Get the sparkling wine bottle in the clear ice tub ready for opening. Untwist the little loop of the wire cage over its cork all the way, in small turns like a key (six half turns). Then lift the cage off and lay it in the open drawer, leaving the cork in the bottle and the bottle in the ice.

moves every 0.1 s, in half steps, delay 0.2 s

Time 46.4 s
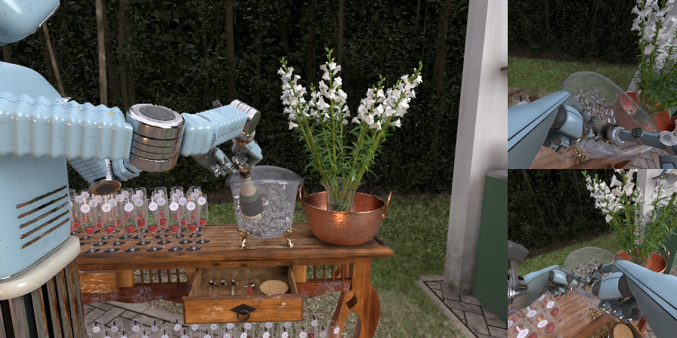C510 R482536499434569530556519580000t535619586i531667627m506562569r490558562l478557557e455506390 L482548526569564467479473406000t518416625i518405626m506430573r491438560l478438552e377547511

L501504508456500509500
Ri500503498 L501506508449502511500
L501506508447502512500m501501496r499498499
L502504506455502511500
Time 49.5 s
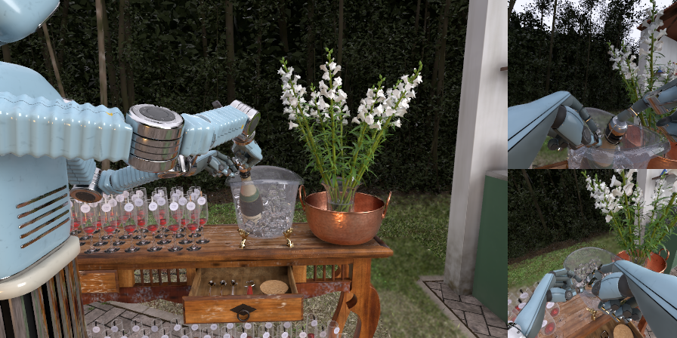C510 R482536499434569530556519580000t535619586i532667627m506562569r490558562l478557557e455506389 L480548526577563511482538409000t517427626i517394627m507431580r490437572l479439562e367552505

L502510495571496486500e511508494
Ri500502499 L505510496571498486500e524502502
L505510496568498488500e534500507
L506510498559498488500
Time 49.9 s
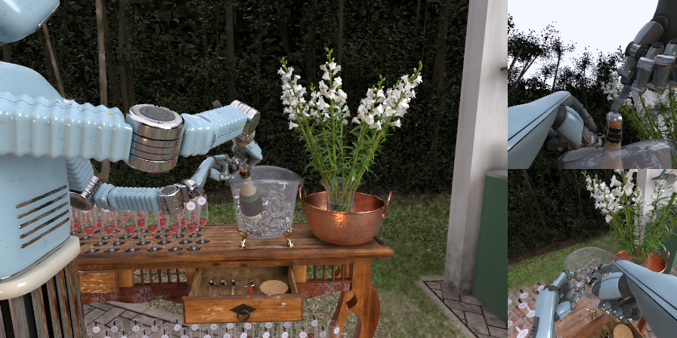C510 R482536499434569530557519580000t535619586i532667627m506562569r490558562l478557557e455506389 L480548525581541542490581442000t517427626i517394627m507431580r490437572l479439562e366556501

L506506500551498489500
L504504501539498491500
R497504503 L504504499526500495500
L503502501512500498500
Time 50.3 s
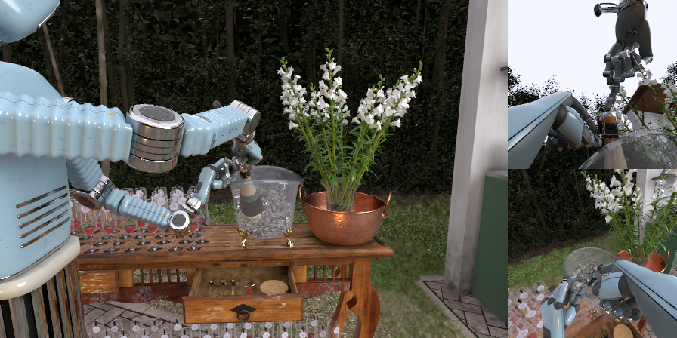C510 R482536499434569531557519580000t535619586i532667627m506562569r490558562l478557557e455506389 L482549525583511555498599484000t517427626i517394627m507431580r490437572l479439562e374556502

hold
hold
Ri499503498
hold
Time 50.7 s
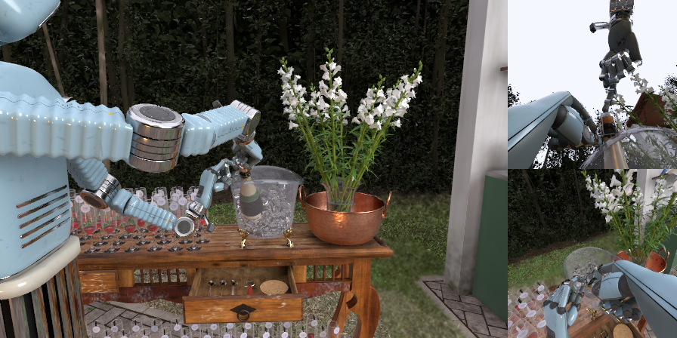C510 R482536499434569530556519580000t535619586i532667627m506562569r490558562l478557557e455506389 L482549525583501556501600496000t517427626i517394627m507431580r490437572l479439562e378556503

hold
R497502503
hold
Ri500502499
hold
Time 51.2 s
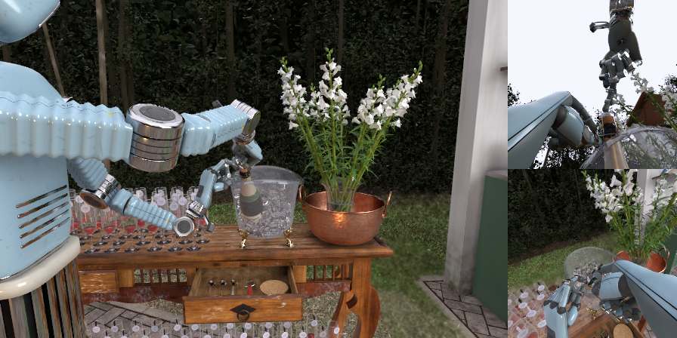C510 R482536499434569530556519580000t535619586i531667627m506562569r490558562l478557557e455506389 L482549525583502556501600496000t517427626i517394627m507431580r490437572l479439562e377556503

hold
Lt499496501i500504501
Lt499495500
R496502501i501502499 Lt499494500
Lt500498499i501505500
Li501506500
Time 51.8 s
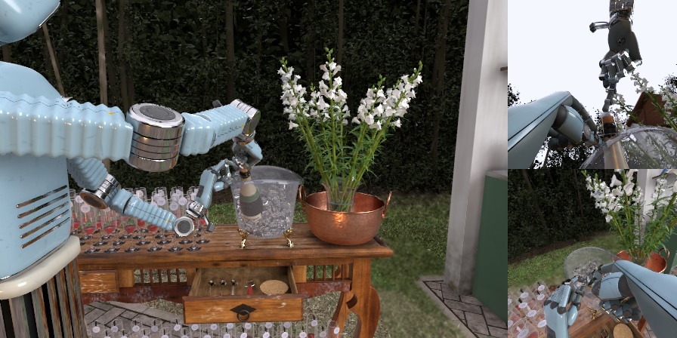C510 R482536499434569530556519580000t535619586i531667627m506562569r490558562l478557557e455506390 L482549525583502556500600496000t516427628i517396628m507429581r490437572l479439562e377556503

Lt499491498
Lt499494498i500506499
Lt498500499i500505500
Ri500501499 Lt499504500i500502499m500503499r500500499l501500499
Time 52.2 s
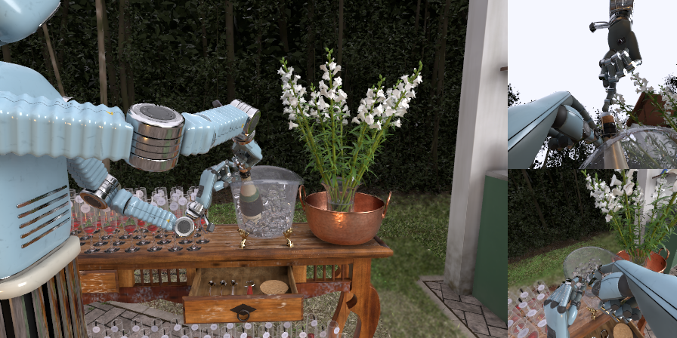C510 R481536499434569530556520580000t535619586i532668627m506562569r490558562l478557557e455506389 L482549525583502556500600496000t518425627i518401628m507429581r490437572l479439562e377556503

Lt499498499i501507497m500502498r500500497l501500498
Lt500490497i503515494m500501496r500501496l501500496
Lt500484495i504518493m500501496r500500496
Ri501500500 Lm500501496r500500496l501500497
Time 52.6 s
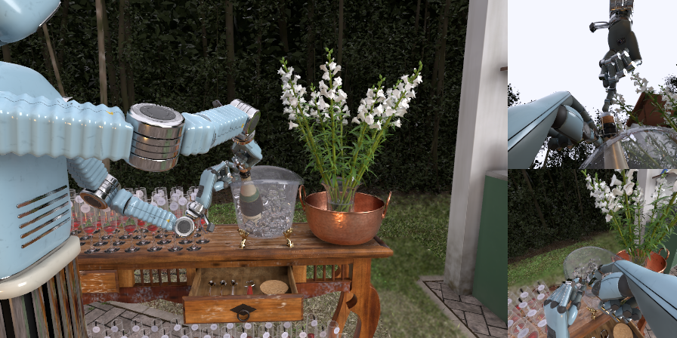C510 R481536499434569530556520580000t535619586i532667627m506562569r490558562l478557557e455506389 L482549525583502556501600496000t518427627i518405627m507430581r491437571l479439562e377556503

Lt499485492i504519493m500501496r500500496l501500497
Li504520493r500500496l501500497
L497500499491500503500i504521492m500501496r499500496l500500497
L498498501477502506500m501501496l500499497
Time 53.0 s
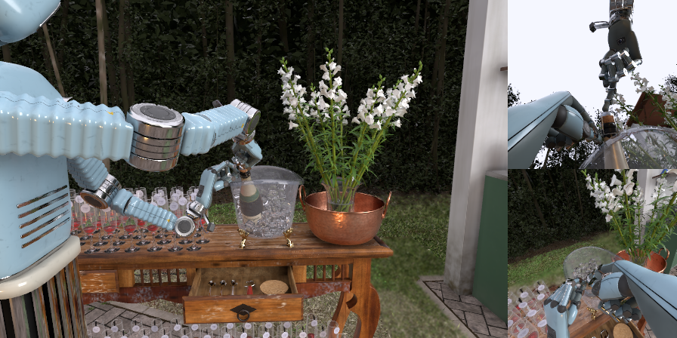C510 R482536499434569530556520580000t535619586i532667627m506562569r490558562l478557557e455506389 L482549525582502557501600496000t519421626i518408626m507430579r491438566l479439557e378556503

Ri500501500 L498496501458502508500t500485493i504521492r499499498
L497496503444502510500t500484492i504522491m500501496r500498498
L497496503437502513500
L498496505435504514500
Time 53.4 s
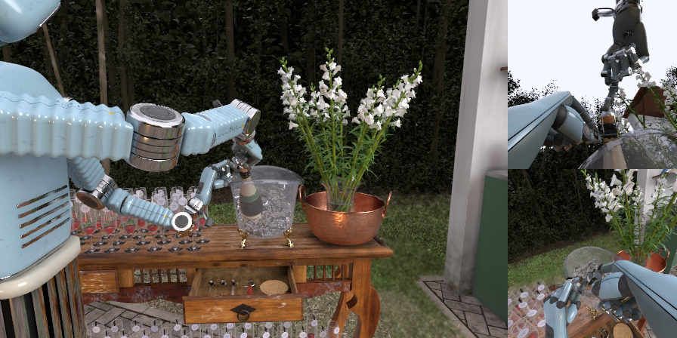C510 R482536499434569530556520580000t535619586i532667627m506562569r490558562l478557557e455506389 L482548526583514555497598479000t518421625i519409626m507430577r490438562l479438554e374556502

L498496505436504511500t500483491i504523490m500501496r499499499e478502491
L498496505436504511500
Ri500500499 L498496505436504511500t501482491i505524489m500501496r499499499l501500499e498494507
L498496505437504513500t501481491i505525489m500500496
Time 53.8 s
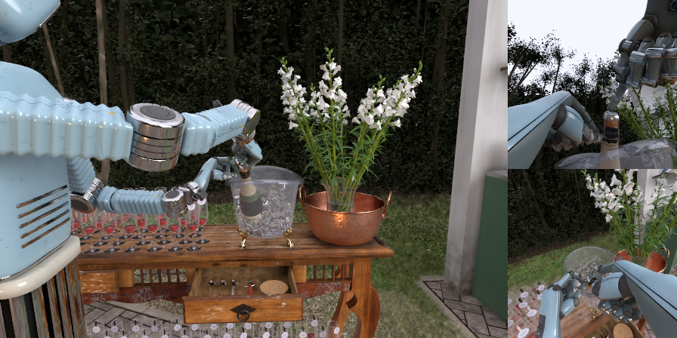C510 R481536499434569530556520580000t535619586i532667627m506562569r490558562l478557557e455506389 L483548526581544539489577437000t518421625i519409626m507430575r491436561l479438553e367558499

Ri499500499 L499498504437504513500e517482524
R496500499 L499498504437504513500t501480490i505525488m500501497r500500499l500500499
Ri499500500 L499500504437504513500
R498502501i500499501 L499500504437502513500t501479489i506527487m500501497r500499499e529478528
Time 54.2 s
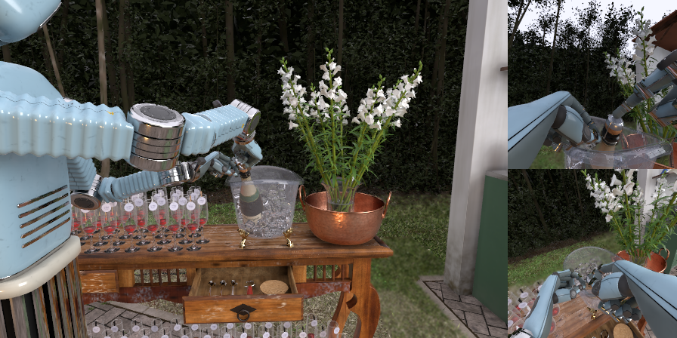C510 R482536500434569530556520580000t535619586i532667627m506562569r490558562l478557557e455506389 L483548527577563511482538409000t518421625i519410626m507430571r490436560l479438553e369555502

L499500504439502512500
L498500505439502512500t501478489i506528486r500499499l501500499
R496502499 L497502503438502511500
R495500498i500501500 L499502503439502512500
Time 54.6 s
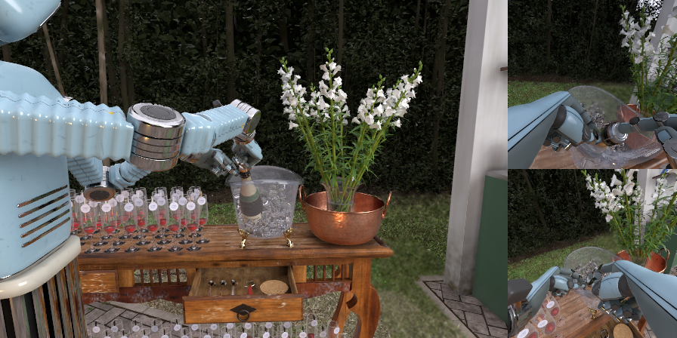C510 R482536500434569530556519580000t535619586i532666627m506562569r490558562l478557557e455506389 L483549527571567479479491403000t518421625i519410626m507430569r490436559l478438552e375551508

L499502503439502512500t501477488i506529485m500501498r499500499e542480517
R496502499 L499502503439502512500
L498500501449502511500
R496500499 L497498499462502507500
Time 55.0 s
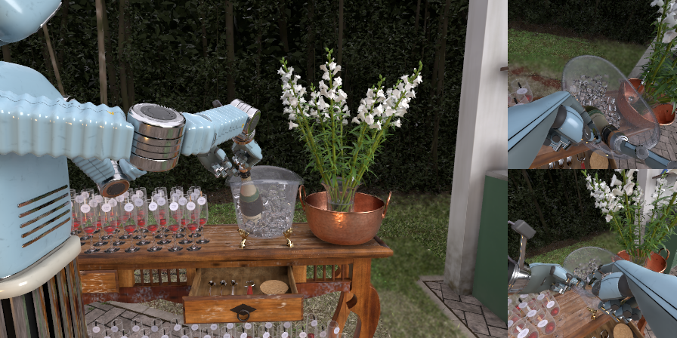C510 R481536500434569530556520580000t535619586i532667627m506562569r490558562l478557557e455506389 L483549527566556449482447417000t518421625i519410626m507430569r491435559l479438552e384548511

L497496497478502503500
L499494496i506530484m500501498l500500499
hold
hold
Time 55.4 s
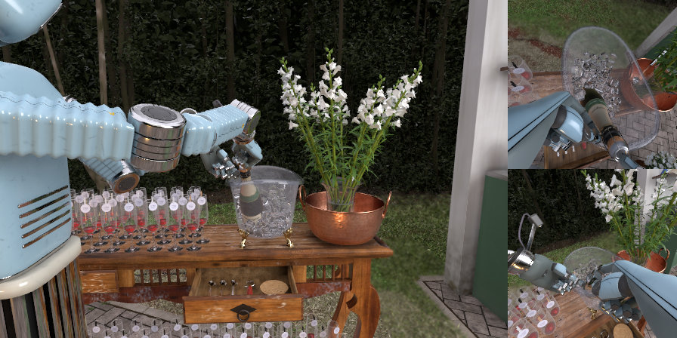C510 R482536500434569530556519580000t535619586i532667627m506562569r490558562l478557557e455506389 L483550527562542434485424437000t518421625i519410626m507430569r490436558l478438551e390545512

Ri499500500 L499494496499500498500t501486493i504519491
Lt500498499i500504499m500501500
Lt500502500i500499500m500501500l500500501
Lt500504500i500497500m500499500
R497500499 Lt500505502i499491500m500500502r500500502l501500502
L499496496t499508501i498487500m500500503r501503505l502502504
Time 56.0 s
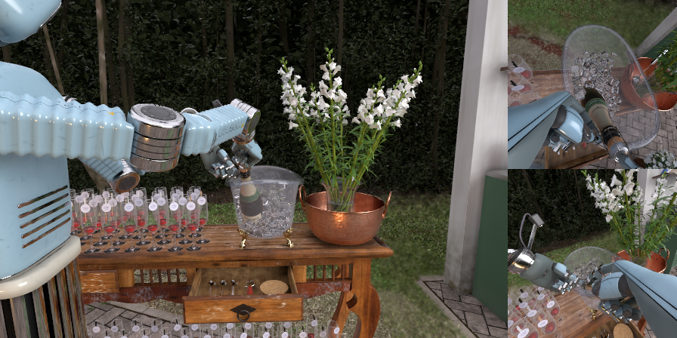C510 R481536500434569530556520580000t535619586i531667627m506562569r490558562l478557557e455506389 L483550527562542434485423437000t518422625i518408626m507430569r490436558l478438551e390545512

Lt499503502i498487500m500503507r500501508l502502507
Ri500499500 Lt499499500i499494501m500500506r500500505l501500505
R498502501 L497500499504500499500i500500501m500500507r500500503l501499504
L497500499510500499500t499498499m500501505r500500503l501500502
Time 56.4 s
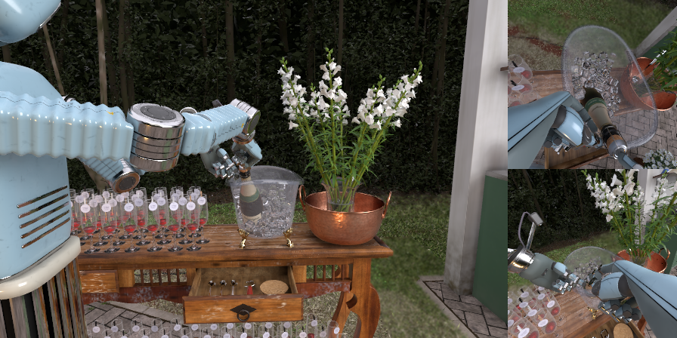C510 R481536499434569530556520580000t535619586i531667627m506562569r490558562l478557557e455506389 L483549527562542434484423438000t518429627i517395627m507431572r491438563l479439556e390545512

L496498499520500497500i500502500m500501505l501500502
L495496498533498493500m500500504r500500503l501500502
L494496496547498490500m500499503r500500503l501500502
L494494494561498486500m500500502
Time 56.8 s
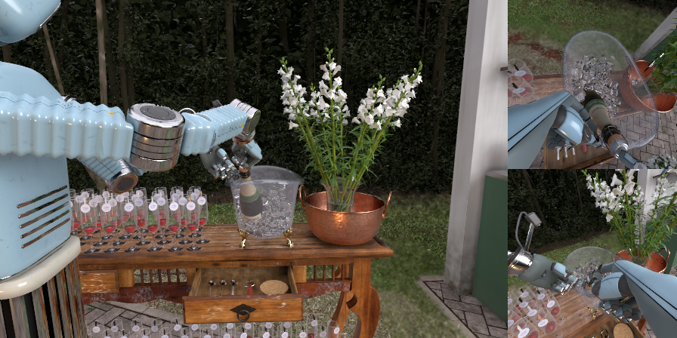C510 R481536500434569530556520580000t535619586i532667627m506562569r490558562l478557557e455506389 L482549527563546437484429431000t517427627i517394628m507431578r491437567l479439560e388546512

L493494492569500485500m500500502r500500503l501500502
Ri500499501 L494496489573500486500l501500501
L496498489575498485500e450520477
L496498489575498483500e452522472
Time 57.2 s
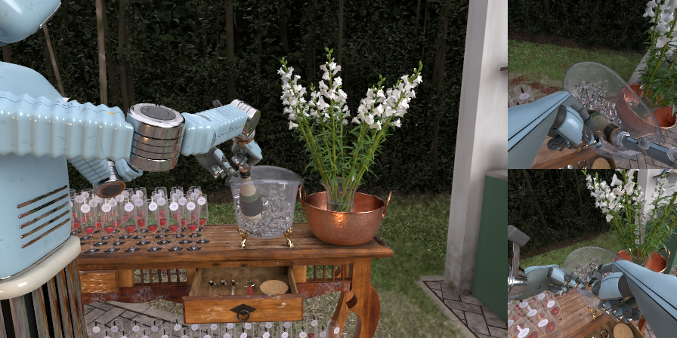C510 R481536500434569530556520580000t535619586i532667627m506562569r490558562l478557557e455506390 L481549527568563462480466408000t517427627i517394627m507431580r491437570l479439562e378549510

L496498489575498483500e459526465
R498502501 L496502489575498485500e465530459
L499506490577496484500e473530458
Ri500500501 L501508491577496484500e483524463
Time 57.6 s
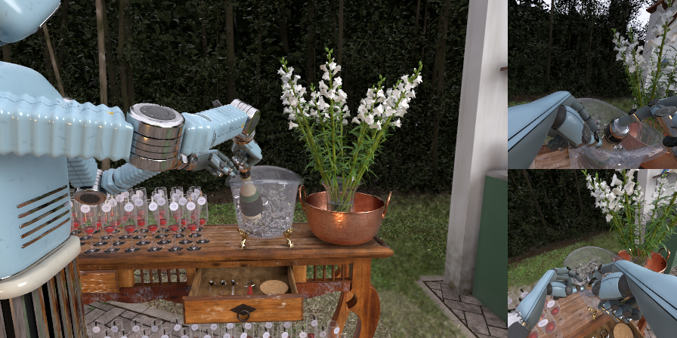C510 R481536500434569530556520580000t535619586i532667627m506562569r490558562l478557557e455506390 L481548527575566501480524405000t517427627i517394627m507431580r491437572l479439563e369554504

L503510490578496486500e499516477
L503512490578496486500e513508495
Ri500501499 L504514492575498485500e529500509
Ri499502499 L505512496565498486500e537494515
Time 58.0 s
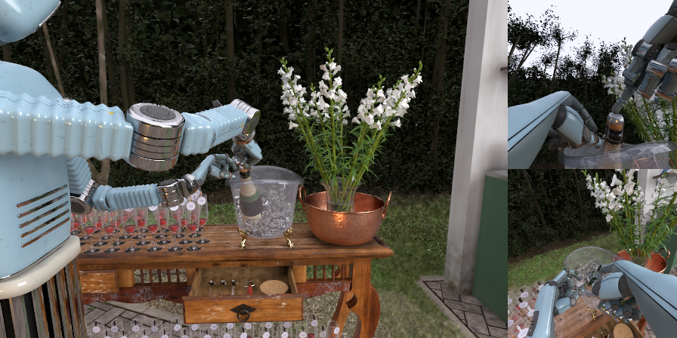C510 R481536499434569530556520580000t535619586i532667628m506562569r490558562l478557557e455506390 L481548526581546537488574434000t517427627i517394627m507431580r491437572l479439563e365559497

R498500501 L506508498553498488500
Ri499501499 L506504498540498493500
Ri500499499 L504502501526500495500
L503502501512500498500
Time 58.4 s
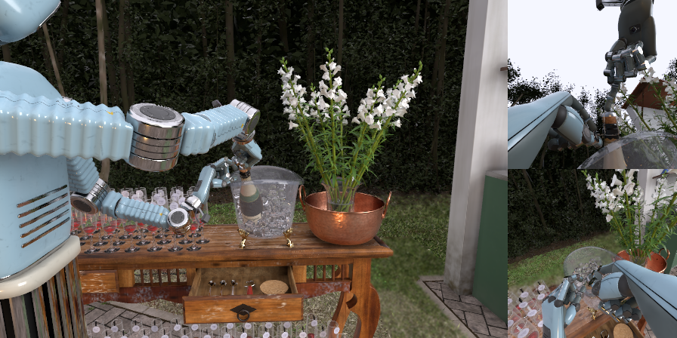C510 R481536499434569530556520580000t535619586i532667628m506562569r490558562l478557557e455506389 L481549525583515554497597478000t517427627i517394627m507431580r491437572l479439563e372558499

Ri500501499
hold
Ri499500500 L498498501
R500502500i499500500 Lt499493500i500505500
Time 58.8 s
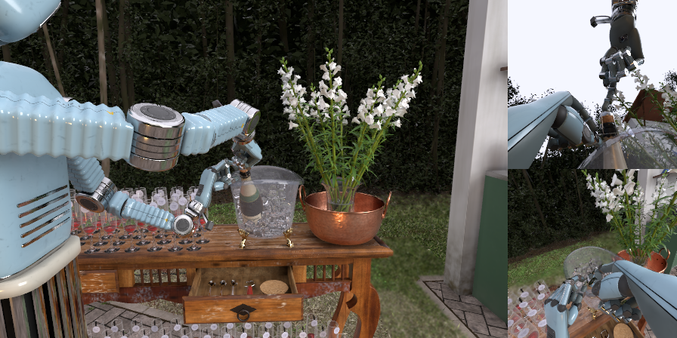C510 R481536500434569530556520580000t535619586i532667627m506562569r490558562l478557557e455506389 L482549525583507556499599490000t517427627i517394627m507431580r491437572l479439563e375558500

hold
R498502501 Lt499494499
Lt499499499i500505500
Lt499495499i501505500
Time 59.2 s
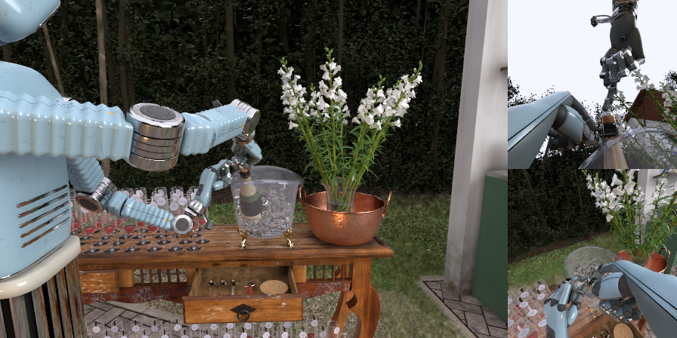C510 R481536500434569530556520580000t535619586i532667627m506562569r490558562l478557557e455506390 L482549525583507556499599490000t517425628i517396628m507429580r491437572l479439563e375558500

Lt499502500i501505500
Lt499504501i501505500
Ri500500501 Li501505500
Lt499502500i501505500m500502501
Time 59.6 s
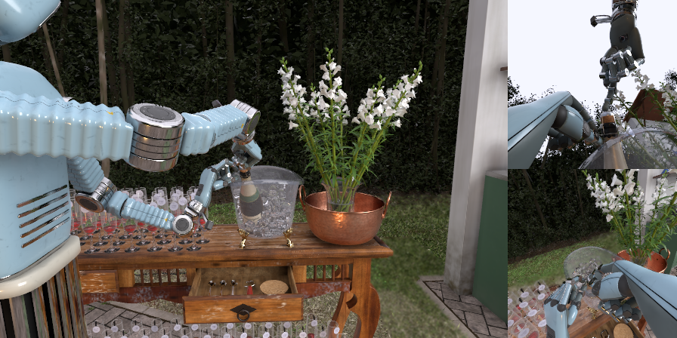C510 R481536500434569530556519580000t535619586i531667627m506562569r490558562l478557557e455506390 L482549525583507556499599490000t517426628i518400628m507429581r491437572l479439563e375558500

Lt499499500i501502499m500501499r500500499l501500499
Lm500501496r500500497l501500497
R498502501i500501499 Lt499498499i500502499m500501496r500501496l501500496
Lt499494497i500506499m500501496r500500496
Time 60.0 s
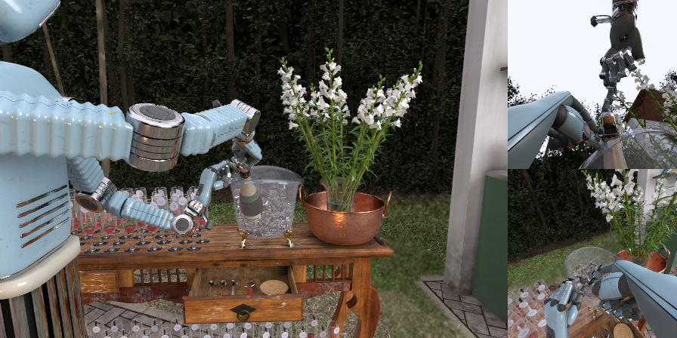C510 R481536499434569530556519580000t535619586i532667628m506562569r490558562l478557557e455506389 L482549525583507556499599490000t517429628i519404628m507431581r491437572l479439563e375558500

Lt499493498i500506500m500501496r499500497l500500497
Lt499495498m500501496r499499497l500500497
Lt499495499i501506499m500501496l500500499
Lt499495498i501507498m501501497r500499500l501500500
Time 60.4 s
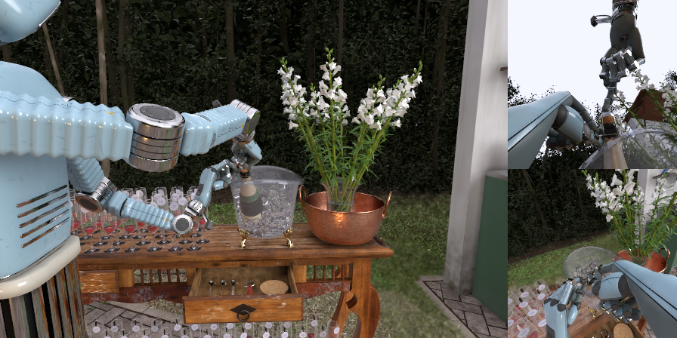C510 R481536499434569530556520580000t535619586i532667627m506562569r490558562l478557557e455506389 L482549525583507556499599490000t517425627i519406627m506431579r491438567l480439559e375558500

Li501508498
Lt499495498r500499500
Lt499495498i501508497
L501500502496500501500i501509497
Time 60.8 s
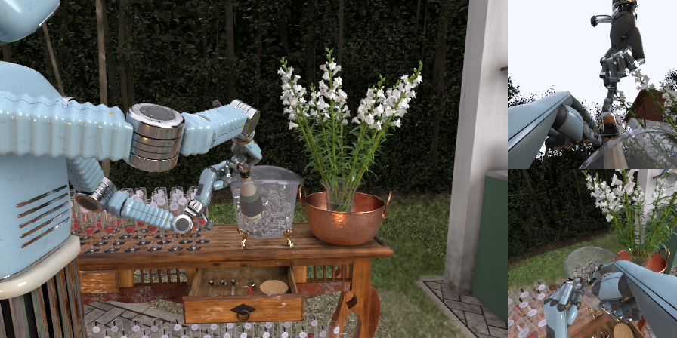C510 R481536499434569530556520580000t535619586i532667627m506562569r490558562l478557557e455506389 L482549525583507556499599490000t518423626i519407628m506430578r491437566l479439558e375558500

Ri500499500 L501496504486500503500t499495498
L500494506472500505500i501509497
L500492506455502509500t499494498i501510497m501501497
L499492509444502510500
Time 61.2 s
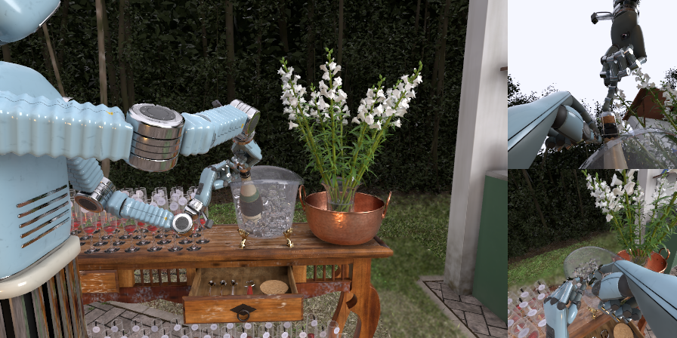C510 R481536499434569530556520580000t535619586i532667627m506562569r490558562l478557557e455506389 L482548525583510555498599485000t518422626i519408627m507431578r491437566l479439558e374558500

L499492509440502510500t499493497m501501496l501500499
L499494509438502511500t499492497i502510497
R501502502i499500501 L499496511438502511500t498491496i502511496r499500499e490502495
L499496511441504512500e501494510
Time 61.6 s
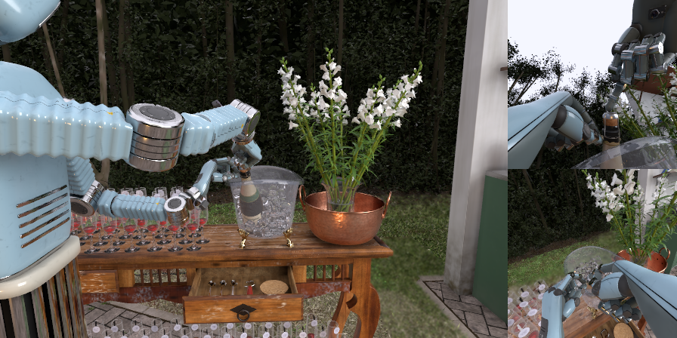C510 R481536499433569529556520580000t535619586i532667627m506562569r490558562l478557557e455506390 L482548526582536545491585448000t518423626i519410627m507431578r491437566l479439558e367560496

L501496510441504512500e511490520
L501498510439502512500t499490496i502512495m500501496r500499499e519484525
Ri499501499 L501500510439502512500e525480530
L501502510439502512500t499489496i503513495r500499498l501500499e527478531
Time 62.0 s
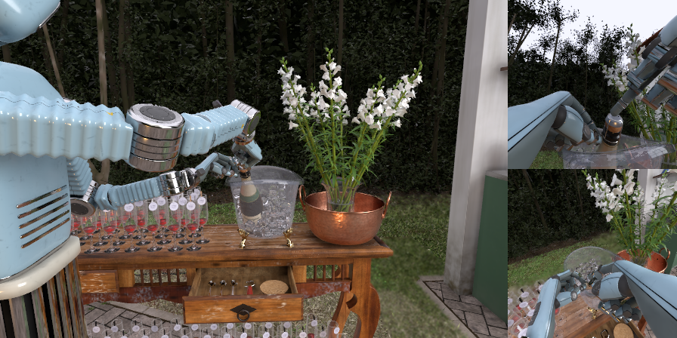C510 R481536500434569530556519581000t535619586i532666628m506562569r490558562l478557557e455506390 L483548527579558520483552416000t518422626i519410627m507431577r490437565l479439557e367559497

R498502501 L501502508441502512500e531480530
L501504508441502512500t499488495i502515494m500501496e534480526
Ri499502499 L501504508441502512500e537482523
L502504506441500514500t500486494l501500499e542482519
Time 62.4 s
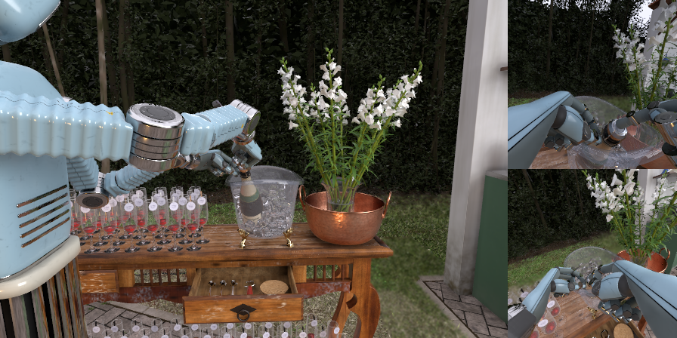C510 R481536500434569530556519580000t535619586i532666628m506562569r490558562l478557557e455506390 L482549527574567490479508402000t518423626i522410627m507430576r491437564l479439556e373555503

L500506506441500514500i499516493
L499506504441502512500
L499508504441502512500t501485494i501517493r499499499
L499508503443502513500
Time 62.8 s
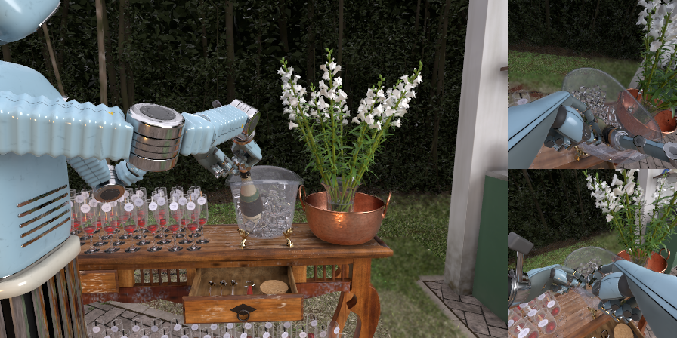C510 R481536500434569530556519581000t535619586i532666628m506562569r490558562l478557557e455506390 L483549528568562460480463409000t517422626i522410626m506430575r491437564l479438556e382551508

R497500499 L498506501455502511500t501484493i503518492m501501497r499499498l500500499e530482513
Ri500503498 L499504498468502507500e512480517
L497502497484500503500t501483492i504520491
R499500498 L497500497496500501500
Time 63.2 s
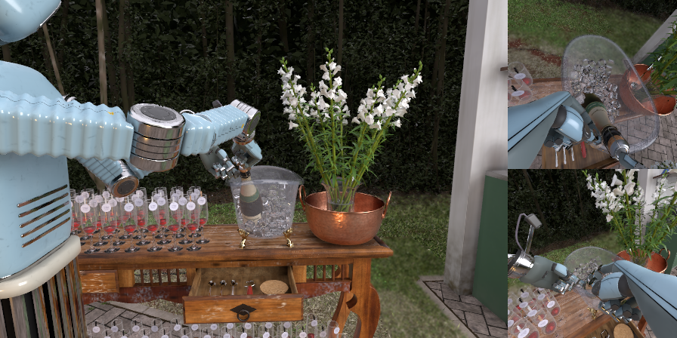C510 R481536500434569530556519581000t535619586i532666628m506562569r490558562l478557557e455506389 L483550528563545437484428432000t517422626i519410626m507430574r490437563l479438555e390548510

hold
Ri499503498 Lt501483492i504522490m500501497r500500499l501500499
R497498499 Lt501488495i503516494m500501498
Lt500496499i501505499m500500499r500499500l501500500
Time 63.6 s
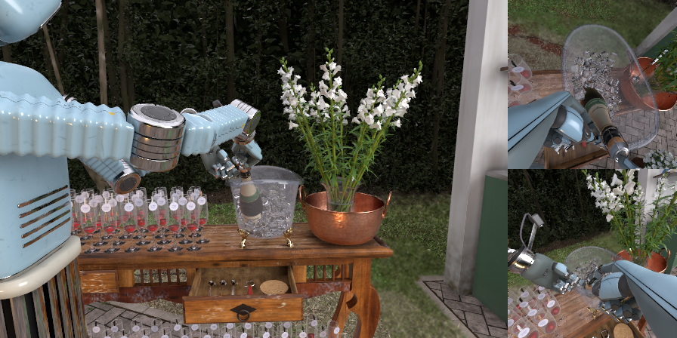C510 R481536500433569529556520581000t535619586i532666627m506562569r490558562l478557557e455506389 L483550528562541434485423438000t518421626i519410627m507430573r490436561l478438554e391546511

R499500498 Lt500501500i500499500m500501500r500500501l500500501
Ri500503498 Lt500506500i500497500
Li499496500m500501500
Lt499507500
R500500500 Lt499503500
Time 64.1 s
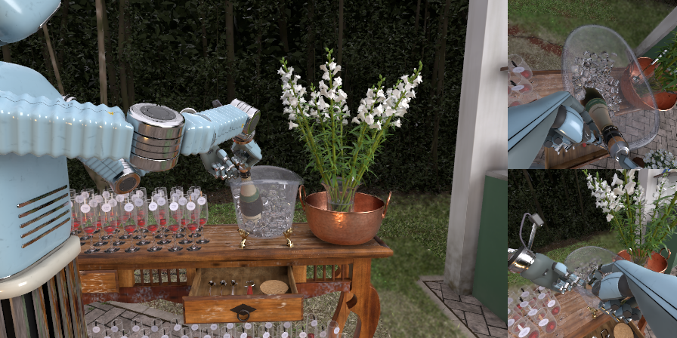C510 R481536500433569529556520581000t535619586i531667627m506562569r490558562l478557557e455506389 L482550528562541433484423438000t518424626i519406627m507430574r490437562l478438555e391546511

Lt500493500
Lt500493499i499492500m500500502r500500503l501500502
R500502500i500501500 Lt500496499i499491500m500501505r500500506
Lt499501499m500501506r500500506l501500502
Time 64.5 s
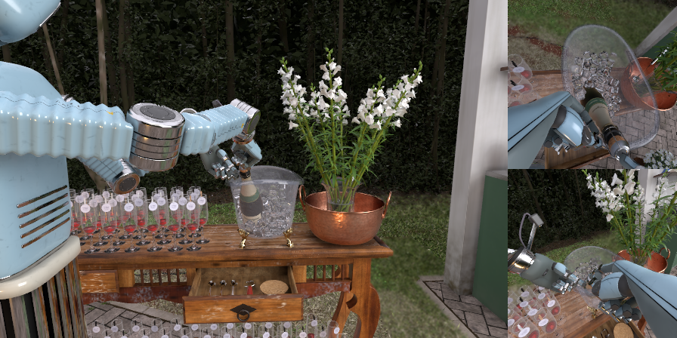C510 R481536499433569529556520581000t535619586i532668626m506562569r490558562l478557557e455506390 L482550527562542434484424438000t517426627i518404627m507430574r490437562l478438555e391546511

Lt499503500i499497500r500500506l501500502
L500500500502500499500m500500504r500500503l501500502
Ri500501499 L497496499508500499500r500500503l501500502
L497492497518500496500m500500502l500500502
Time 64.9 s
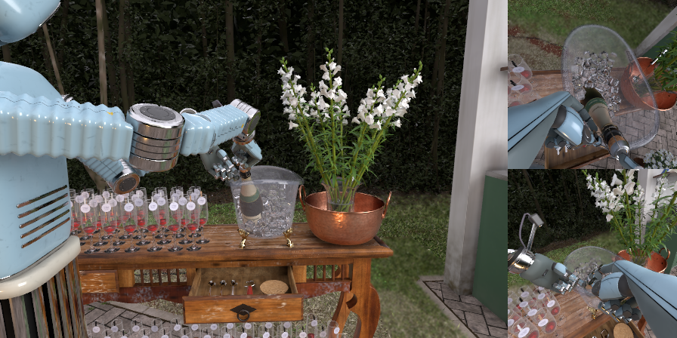C510 R481536499434569529556520580000t535619586i532667627m506562569r490558562l478557557e455506389 L482550527562542434484424437000t517426626i517396627m507431579r491437569l479438558e391546511

Ri500501499 L496492495532498493500m500500502l500500502
L496494495544498491500
R498502501 L494496494557498489500l501500501
L493496492569500485500l501500501
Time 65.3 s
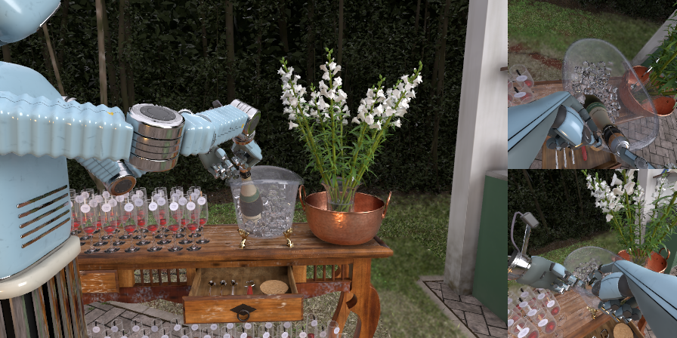C510 R481536499434569529556520580000t535619586i532667627m506562569r490558562l478557557e455506389 L482549527564551443483437424000t517426626i517395627m507431580r491437571l479438561e388547511

Ri499500500 L494494489575500483500
L494496489575498483500l501501501e446520478
L497498491573498484500e449520475
R499502503 L497500491575498485500l501501501e457524466
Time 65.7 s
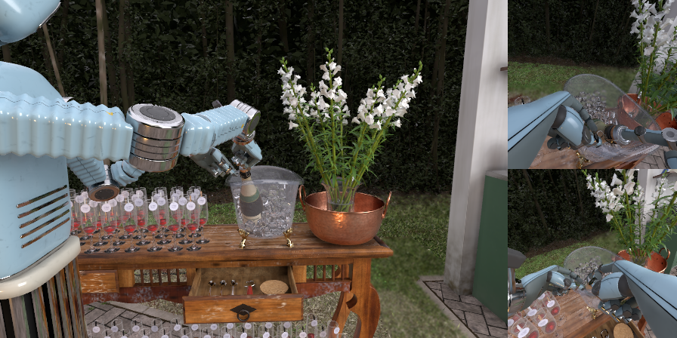C510 R481536499434569530556520580000t535619586i532667627m506562569r490558562l478557557e455506390 L481549527570566475479485403000t517426626i517395627m507431580r491437572l479438561e377551508

L497502491577498484500e462530458
R498502501 L499506490577496484500e471530457
L501508491577496484500e483526462
L503508490578496486500e493518473
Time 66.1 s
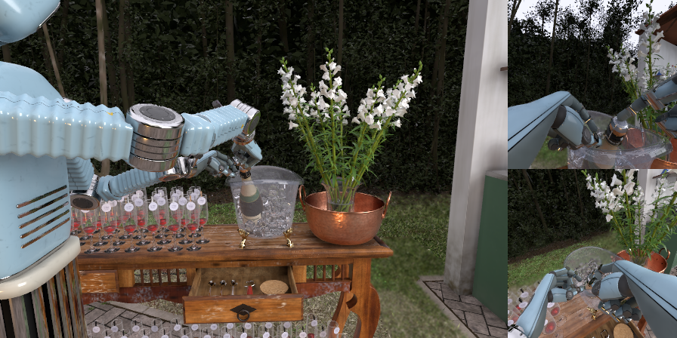C510 R481536500434569530556519580000t535619586i532667627m506562569r490558562l478557557e455506390 L480548526578562514482542411000t517426626i517395627m507431580r491437572l480439562e367556501

L503512490578496486500e509508490
Ri500500501 L506512492575498485500e526498508
L506512494565498486500e536494517
L506508498556498490500e538494519
